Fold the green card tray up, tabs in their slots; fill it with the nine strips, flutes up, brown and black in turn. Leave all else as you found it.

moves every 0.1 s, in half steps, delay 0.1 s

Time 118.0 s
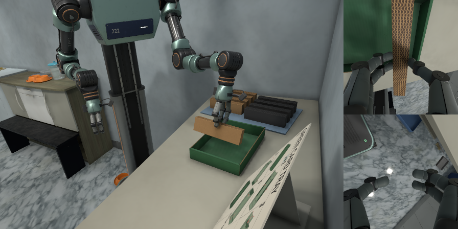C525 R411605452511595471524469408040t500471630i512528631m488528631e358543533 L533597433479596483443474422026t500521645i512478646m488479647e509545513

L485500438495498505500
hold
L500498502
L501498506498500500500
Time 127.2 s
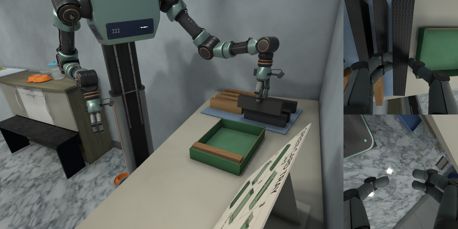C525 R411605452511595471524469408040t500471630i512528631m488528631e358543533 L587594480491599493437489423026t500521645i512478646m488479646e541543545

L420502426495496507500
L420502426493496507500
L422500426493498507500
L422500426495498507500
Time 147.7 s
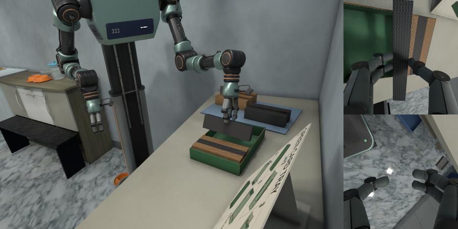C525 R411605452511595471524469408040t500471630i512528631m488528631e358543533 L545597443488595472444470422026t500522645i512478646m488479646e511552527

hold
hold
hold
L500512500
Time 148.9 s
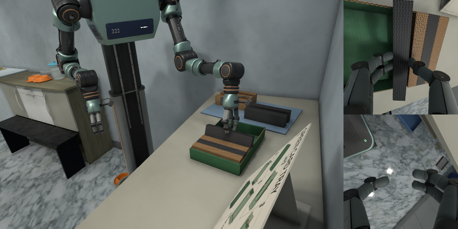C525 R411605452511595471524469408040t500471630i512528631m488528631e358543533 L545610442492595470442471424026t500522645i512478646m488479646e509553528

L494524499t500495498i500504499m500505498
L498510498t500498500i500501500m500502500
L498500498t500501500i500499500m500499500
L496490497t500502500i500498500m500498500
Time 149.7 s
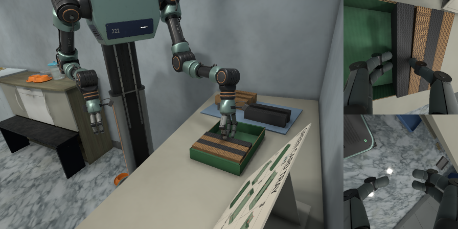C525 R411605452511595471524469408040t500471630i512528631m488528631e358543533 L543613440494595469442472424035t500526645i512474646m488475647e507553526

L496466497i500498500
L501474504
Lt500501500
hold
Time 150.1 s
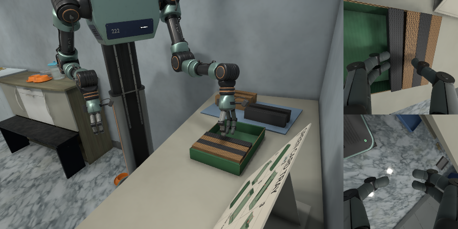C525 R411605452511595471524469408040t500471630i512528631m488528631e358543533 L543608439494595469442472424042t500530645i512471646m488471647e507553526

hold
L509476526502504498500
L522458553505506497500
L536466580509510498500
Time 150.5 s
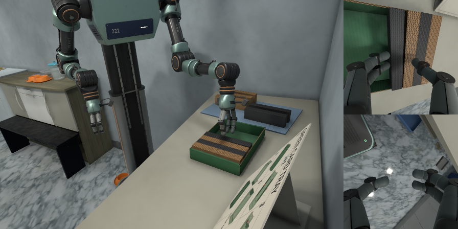C525 R411605452511595471524470408040t500471630i512528631m488528631e358543533 L544605442494595470440473425043t500531645i512471646m488471647e508554529

L543490596511512496500
L546502600511514496500
L546504602511514496500t500499500m500501500
L546502602511514496500
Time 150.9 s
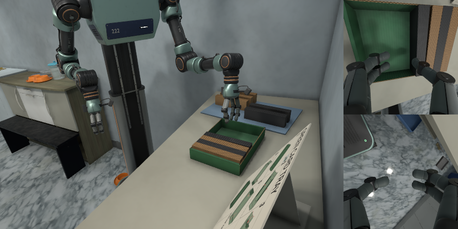C525 R411605452511595471524469408040t500471630i512528631m488528631e358543533 L553603462495597478433480429043t500531645i512471646m488471647e516556544

L544502600511512496500
L544502600513512496500
L544504600513514494500t500499500m500501500
L546504602511514494500i500501500m500501500
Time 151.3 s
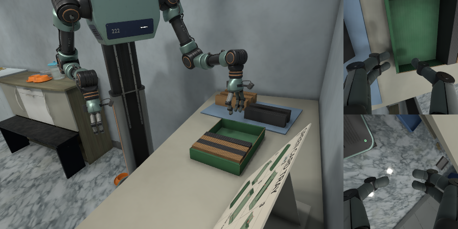C525 R411605452511595471524469408040t500471630i512528631m488528631e358543533 L563604483496599486426488434042t500530645i512471646m488471647e525554560

L545504604511514496500m500500499
L546502602511512496500m500499500
L546502602511514496500m500499500
L546504600511514494500m500500501
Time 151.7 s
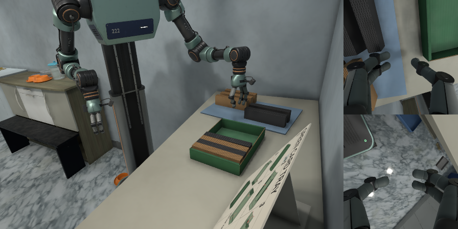C525 R411605452511595471524469408040t500471630i512528631m488528631e358543533 L572605504499600494420496441040t500529645i512472646m488472646e535546579

L541504595511512494500
L525500562507508497500m500501500
hold
L500498502502500500500
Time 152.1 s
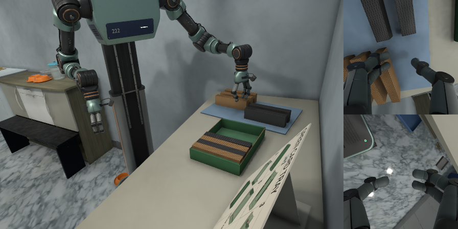C525 R411604452511595471524469408040t500471630i512528631m488528631e358543533 L580605520501600500415501447040t500529645i512472646m488472647e541537589

hold
hold
hold
hold
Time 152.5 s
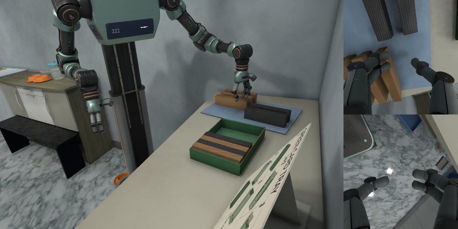C525 R411605452511595471524469408040t500471630i512528631m488528631e358543533 L580605520501600501415501447040t500529645i512472646m488472647e541538588

hold
L496498499
hold
hold
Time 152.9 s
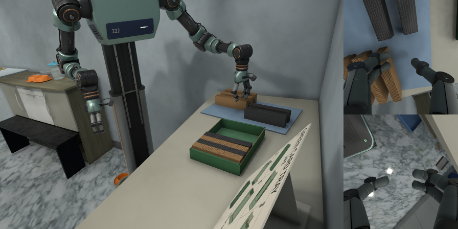C525 R411605452511595471524469408040t500471630i512528631m488528631e358543533 L579605520501600501416501447040t500529645i512472646m488472647e541538588

hold
B501498504
B505493518
B509485536
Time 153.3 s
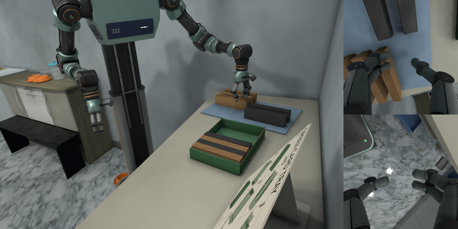C525 R412604451511595471526469409040t500471630i512528631m488528631e358543531 L579605522501600501417501445040t500529645i512472646m488472647e539538589

B514478552
B517474562
B517474563
B515477557
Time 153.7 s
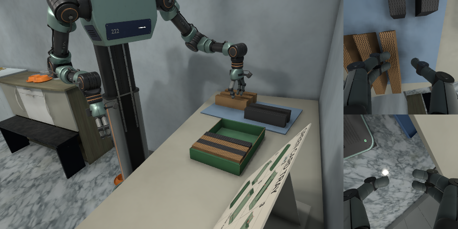C525 R422605437516595474541469414040t500471630i512528631m488528631e356543507 L575605535501600501427501432040t500529645i512472646m488472647e525538595

B512482545
B507489529
hold
hold
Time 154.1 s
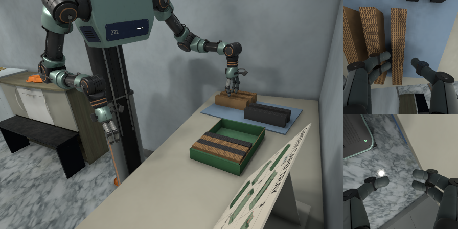C525 R430605430518595476549470418040t500471630i512528631m488528631e357543495 L573605542501600501433501425040t500529645i512472646m488472647e517538598

hold
hold
hold
hold
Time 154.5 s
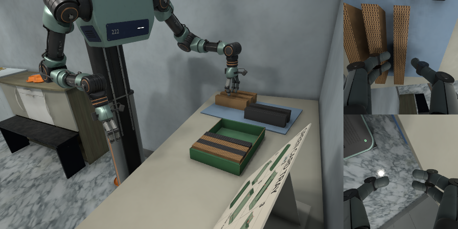C525 R430604432518595475549469418040t500471630i512528631m488528631e357543495 L573605543501600501433501426040t500529645i512472646m488472647e517538598

L498510500
L497520504
L497526504500498500500
L498526502
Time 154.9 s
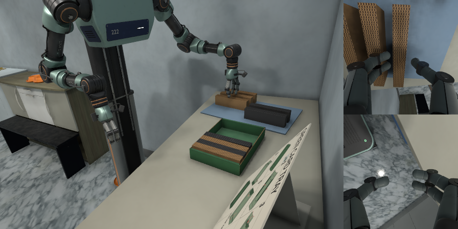C525 R430605431518595475549469418040t500471630i512528631m488528631e357543495 L573609543500600501434501425040t500529645i512472646m488472647e516540597

L500524502
L500522500t500496500i500504500m500504500
L498514500t500495500m500505500
L498506500500500498500t500495500i500504500m500505500
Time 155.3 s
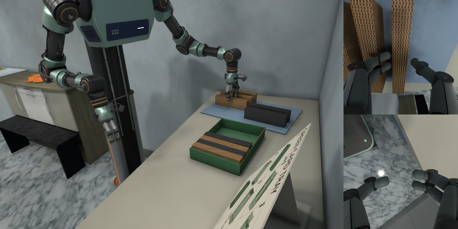C525 R430605431518595475549469418040t500471630i512528631m488528631e357543495 L573614543500600501434501425034t500526645i512474646m488475647e514542594

Lt500495500i500504500m500505500
Li500504500
Li500501500
L498490500t500495498i500503499m500504498
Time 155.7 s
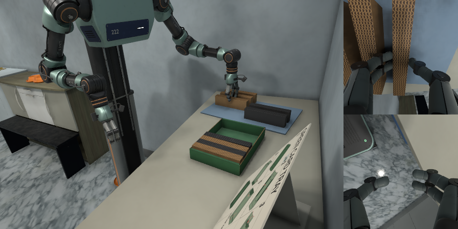C525 R430605431518595475549469418040t500471630i512528631m488528631e357543495 L573614543501600501434502425028t500523646i512477647m488478647e514542594

L498454500t500492497i500505498m500506498
L499412496
L495396483500498502500t500492498i500506499m500507499
L489410463497498504500m500507498
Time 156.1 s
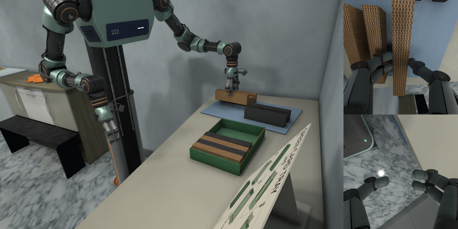C525 R430604432518595475549469418040t500471630i512528631m488528631e357543495 L573600542501600501434502425026t500521645i512478646m488478647e519536599

L482444432495498505500
L476478404495498507500
L472498389494498509500
L472504389494498509500
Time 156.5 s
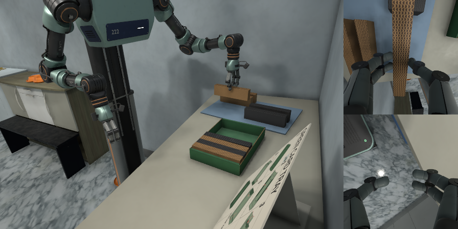C525 R430604432518595475549469418040t500471630i512528631m488528631e357543495 L569593524496600497435495424026t500522645i512478646m488479646e518546584

L471504393494498509500
L471504393492496509500
L473502395493496507500
L471502393493498507500
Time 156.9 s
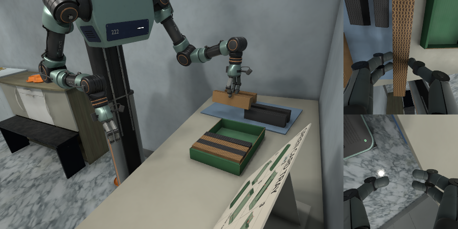C525 R430605431518595475549469418040t500471630i512528631m488528631e357543495 L563595502490599492438488423026t500522645i512478646m488479646e513554559

L471502393493498507500
L471504393492498509500
L471504393494496509500
L473502393495496507500
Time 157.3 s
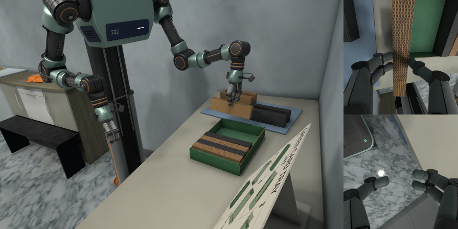C525 R430605431518595475549469418040t500471630i512528631m488528631e357543495 L558596479484598488440481422026t500522645i512478646m488479646e509553539

L473502393493496507500
L471502395493498507500
L473502397493498507500
L476502404493498507500
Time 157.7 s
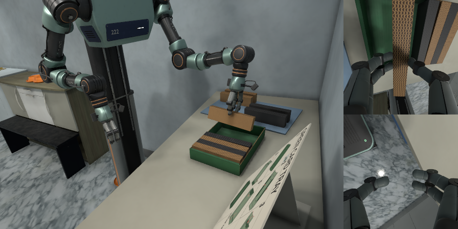C525 R430605431518595475549469418040t500471630i512528631m488528631e357543495 L552597456479596483443474422026t500522645i512478646m488479646e508547522

L485500440
L494498478496498501500
hold
L499498506
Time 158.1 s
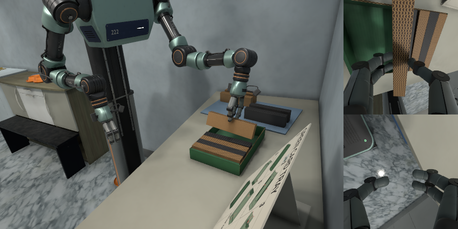C525 R429605431518595475549470418040t500471630i512528631m488528631e357543495 L550597448477595481444471422026t500522645i512478646m488479646e508544517

L499500506
L503514507
L509528508498502500500
L509532506
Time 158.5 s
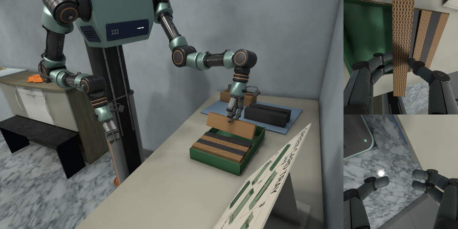C525 R429605431518595475549469418040t500471630i512528631m488528631e357543495 L551600449477595480444470423026t500522645i512478646m488479646e509545518

L507528503
L502530502497500495500
L496538501495500493500
L489544502493500493500
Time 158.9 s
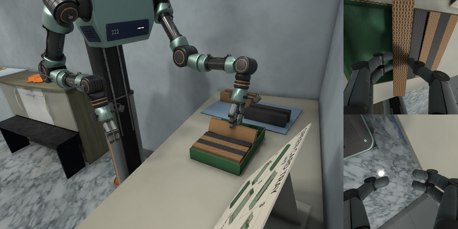C525 R430605431518595475549469418040t500471630i512528631m488528631e357543495 L551608449479595478443470424026t500522645i512478646m488479646e509546519

L490540500493500493500
L490534498
L491522494t500494498i500504499m500505499
L495508493500500498500t500498500i500501500m500502500
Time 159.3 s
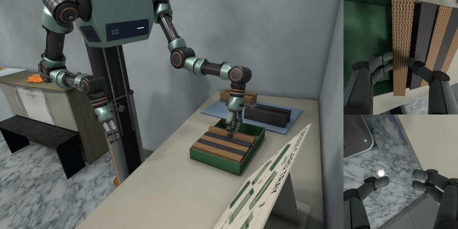C525 R429605431518595475549469418040t500471630i512528631m488528631e357543495 L550615448482595476442470424026t500522645i512478646m488479646e506547520

L495500495t500501500i500499500m500499500
L496492497t500502500i500498500m500498500
L494488497t500503500i500497500m500497500
L488482488t500504500i500496500m500496500
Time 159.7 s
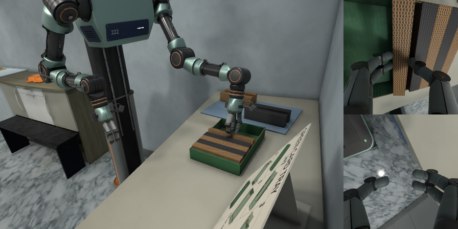C525 R430605431518595475549469418040t500471630i512528631m488528631e357543495 L549614447483596476442471424031t500524646i512476647m488477647e506547519

L481480480t500506500i500494500m500494500
L487470485
L495464495
L500474502
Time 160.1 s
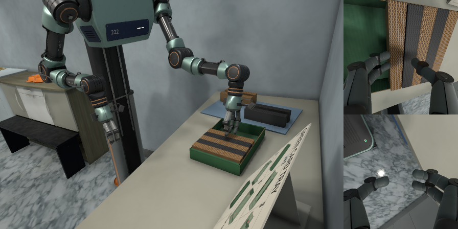C525 R429605431518595475549470418040t500471630i512528631m488528631e357543495 L547609444483596476442471424042t500530646i512471647m488471647e504546517

Lt500501500
hold
hold
hold
hold
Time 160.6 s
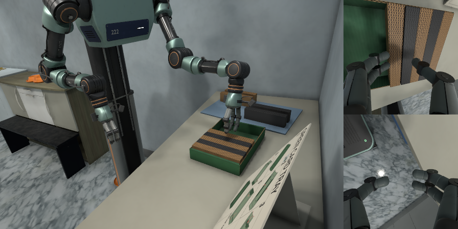C525 R429605431518595475549470418040t500471630i512528631m488528631e357543495 L547608444483596476442470424043t500531646i512470647m488471647e504546517

hold
L499498504
hold
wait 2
L519474518501500496500
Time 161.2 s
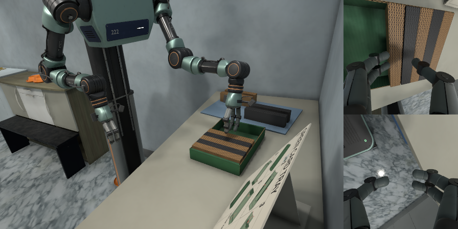C525 R429605431518595475549469418040t500471630i512528631m488528631e357543495 L547608444483596476442470424043t500531646i512470647m488471647e504546517

L540456536503502494500i500501500
L559466554506502491500
L575488567506502489500
L582500573507502487500
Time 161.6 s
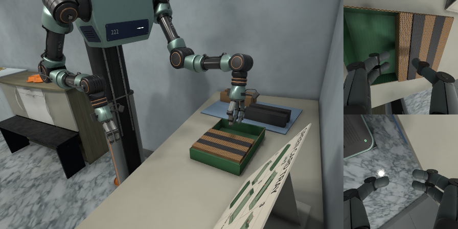C525 R429605431518595475549469418040t500471630i512528631m488528631e357543495 L556602452488597479440476424043t500531646i512471647m488471647e509547522

L582502571507502487500t500499500m500501500
L581502568509502487500
L580502570509502485500
L580500570507502485500
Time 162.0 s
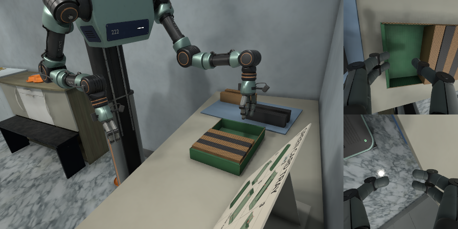C525 R430605431518595475549469418040t500471630i512528631m488528631e357543495 L574603467496599484437485424042t500530646i512471647m488471647e517546530

L578502572507500487500
L582500573507500487500
L577504568507502487500
L570516562507502487500
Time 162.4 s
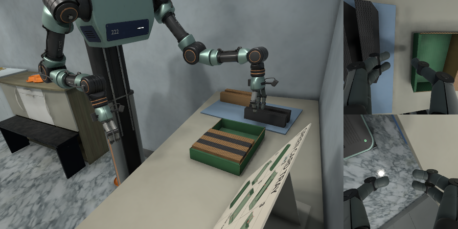C525 R430605431518595475549469418040t500471630i512528631m488528631e357543495 L591603481505599489435495424042t500530646i512471647m488471647e525544537

L557528552506502489500
L533522531
L510506510501500496500
hold
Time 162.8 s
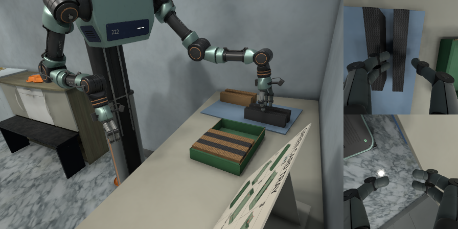C525 R430605431518595475549469418040t500471630i512528631m488528631e357543495 L601608490511599492434501425042t500530646i512471647m488471647e529542539

hold
hold
L498498502
L498506502
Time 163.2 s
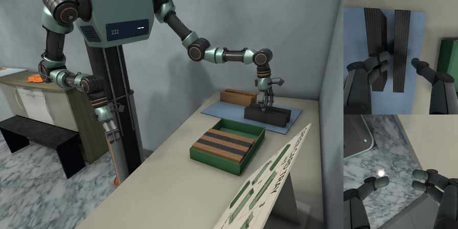C525 R430605431518595475549469418040t500471630i512528631m488528631e357543495 L601608490512599492434502425042t500530646i512471647m488471647e529542539

L497518504
L495524503
L495524503
L498518502t500495500i500505500m500506500
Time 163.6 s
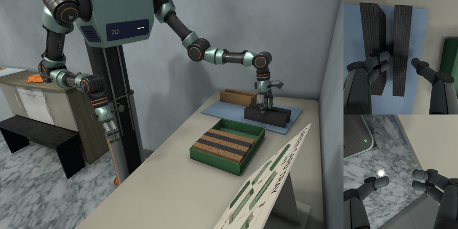C525 R430605431518595475549469418040t500471630i512528631m488528631e357543495 L601612491511599492434501425042t500530646i512471647m488471647e528542539

L500510502
Lt500495500i500505500m500506500
Lt500495500i500505500m500505500
L498498502t500498499i500502499m500502499
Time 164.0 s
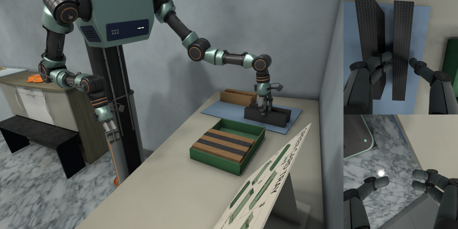C525 R430605431518595475549469418040t500471630i512528631m488528631e357543495 L601614491512599492434502425030t500524646i512477647m488478647e529542538

Lt500494498i500504499m500504498
L498476502t500492497i500505498m500507498
L498434500t500491498i500506499
L493404495
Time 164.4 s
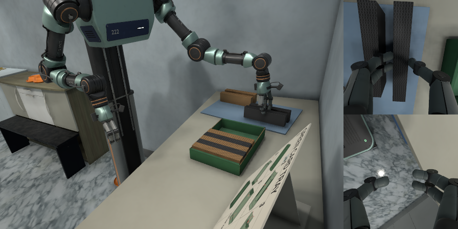C525 R430605431518595475549470418040t500471630i512528631m488528631e357543495 L601608491512599492434502425026t500522645i512478646m488479646e528542539

L480402488499500504500m500507498
L460424474497498507500
L438460454492496511500i500506498
L422494440490496512500
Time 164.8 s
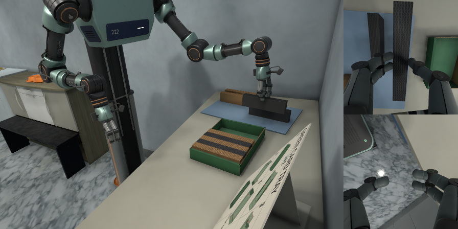C525 R430605431518595475549469418040t500471630i512528631m488528631e357543495 L593594485508599489435497424026t500522645i512478646m488479646e526544539

L419504436490496512500
L416506437489496514500
L416504437489496514500
L414506437489496514500
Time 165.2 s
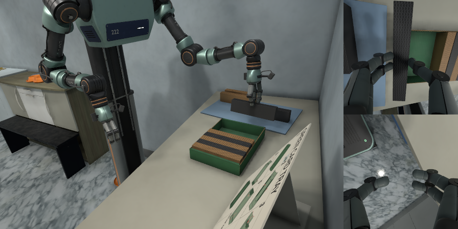C525 R430605431518595475549469418040t500471630i512528631m488528631e357543495 L576595471499598482438485423026t500522645i512479646m488479646e517548534

L416506437490496512500
L416506437489496514500
L416506437489496514500
L434504451492496511500
